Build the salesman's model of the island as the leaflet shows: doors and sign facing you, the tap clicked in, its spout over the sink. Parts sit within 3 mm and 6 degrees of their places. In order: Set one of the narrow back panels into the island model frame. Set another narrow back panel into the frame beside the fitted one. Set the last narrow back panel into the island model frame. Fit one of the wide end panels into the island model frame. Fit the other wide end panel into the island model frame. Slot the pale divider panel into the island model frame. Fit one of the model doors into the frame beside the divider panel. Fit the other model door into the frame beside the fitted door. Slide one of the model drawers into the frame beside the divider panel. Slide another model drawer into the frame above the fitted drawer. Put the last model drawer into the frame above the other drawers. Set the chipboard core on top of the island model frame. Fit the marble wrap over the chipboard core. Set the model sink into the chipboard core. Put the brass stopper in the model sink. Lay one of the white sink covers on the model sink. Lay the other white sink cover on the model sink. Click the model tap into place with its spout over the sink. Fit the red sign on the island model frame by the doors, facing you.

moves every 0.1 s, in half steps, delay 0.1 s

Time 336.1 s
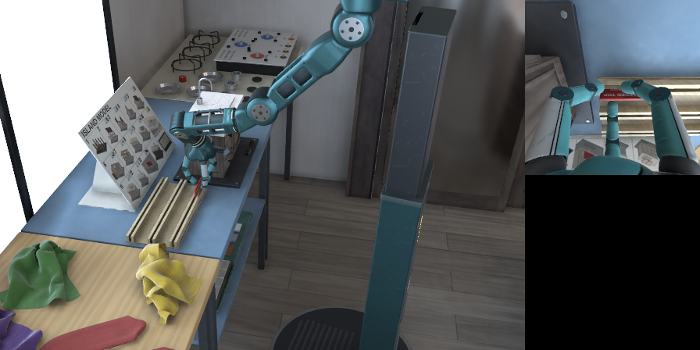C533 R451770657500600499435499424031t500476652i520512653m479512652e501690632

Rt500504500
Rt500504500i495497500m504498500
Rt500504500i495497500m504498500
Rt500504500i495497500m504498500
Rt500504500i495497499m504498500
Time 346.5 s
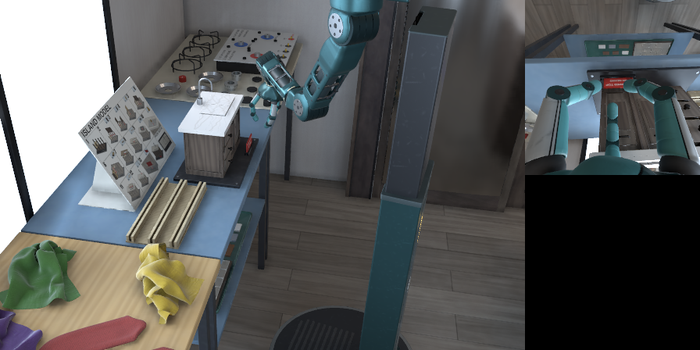C533 R502750728477597500436484425040t500472652i524514653m476514652e536700658

R503496500
hold
hold
R517490497t500497500i503502500m497502500
R535480493t500491500i508504500m492504500
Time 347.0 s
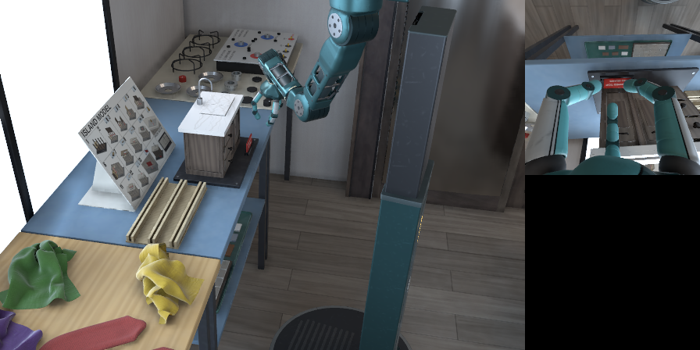C533 R503748727477597499436484424040t500472652i525514653m475514652e536701657

R551474489t500490500i508505500m492505500
R558472488
R550476490
R535484493
R517492497
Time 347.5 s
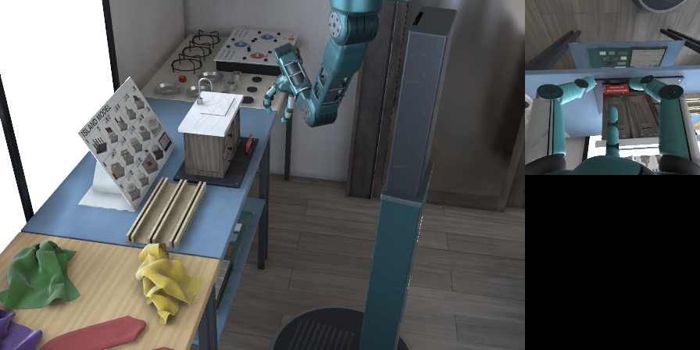C533 R516741725477597500436484425059t500462652i533519653m467519652e542703654

hold
R500500500
hold
hold
hold
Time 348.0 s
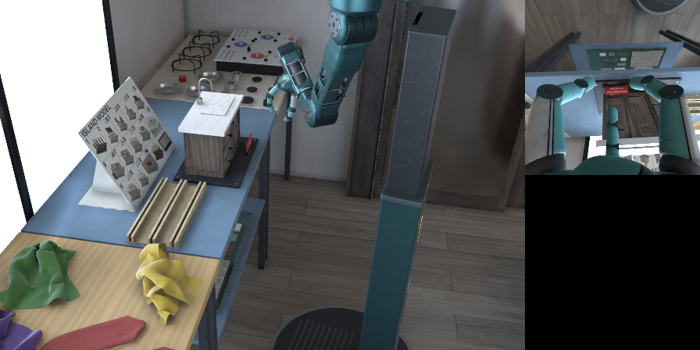C533 R518741725477597499436484425060t500462652i533519653m467519652e543704654

hold
hold
hold
hold
hold
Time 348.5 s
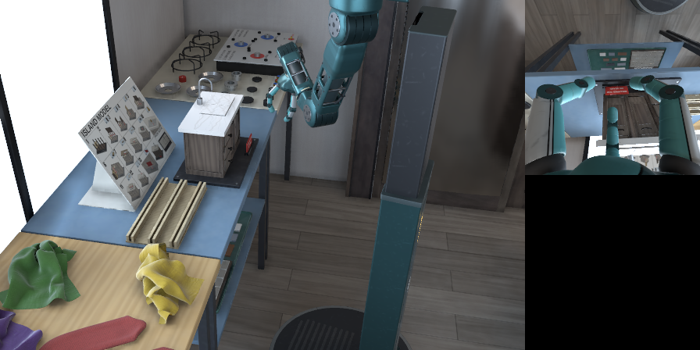C533 R518741725477597499436484425060t500462652i533519653m467519652e543704654

done
